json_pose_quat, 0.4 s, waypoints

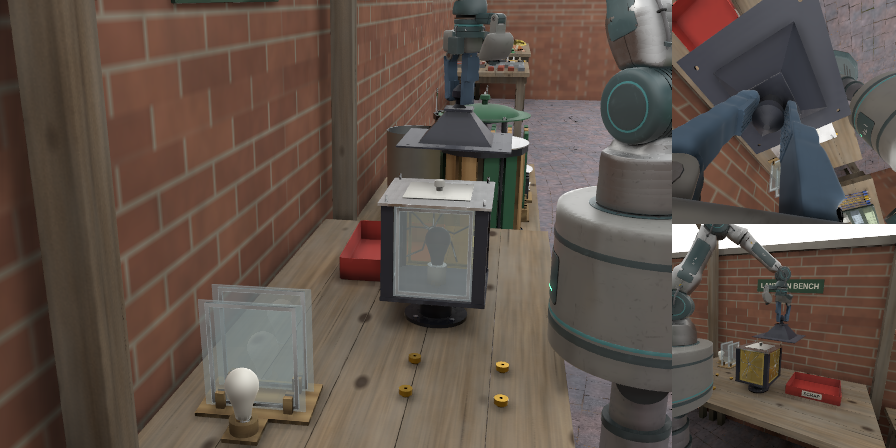R 408 -322 469, 0 1 -100, -80 60 1, 32. Base. Camera 81 1335 684, 34 -89 -29, -93 -36 -1
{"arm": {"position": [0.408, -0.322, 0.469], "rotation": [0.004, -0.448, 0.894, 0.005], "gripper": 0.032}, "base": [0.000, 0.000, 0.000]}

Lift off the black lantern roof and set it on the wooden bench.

{"arm": {"position": [0.378, -0.456, 0.423], "rotation": [0.003, -0.448, 0.894, -0.001], "gripper": 0.027}}
